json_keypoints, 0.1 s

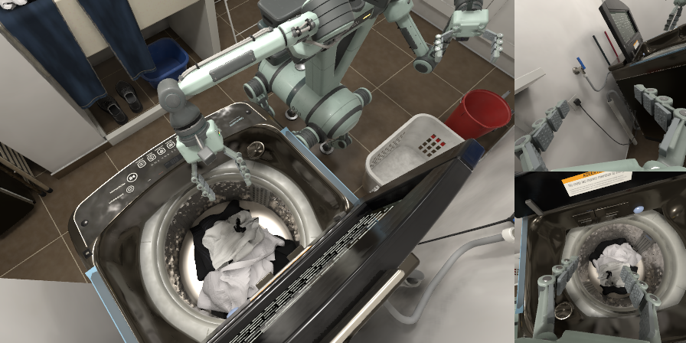R 325 -689 1017, 56 2 -83, -34 -91 -25, 82. L 459 27 1065, 55 -83 -7, -81 -52 -28, 116. Camera 540 -789 1632, -30 26 -92, 64 77 1
{"right": {"points": [258.4, -691.6, 1117.0, 342.1, -642.5, 1030.1, 308.1, -734.7, 1004.5]}, "left": {"points": [392.7, 126.2, 1073.3, 404.4, -8.4, 1045.7, 514.2, 61.9, 1084.2]}}

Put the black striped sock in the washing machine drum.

{"right": {"points": [246.8, -692.7, 1142.6, 335.6, -643.2, 1061.2, 303.1, -735.2, 1033.1]}, "left": {"points": [392.9, 126.1, 1073.6, 404.6, -8.5, 1045.9, 514.4, 61.8, 1084.4]}}
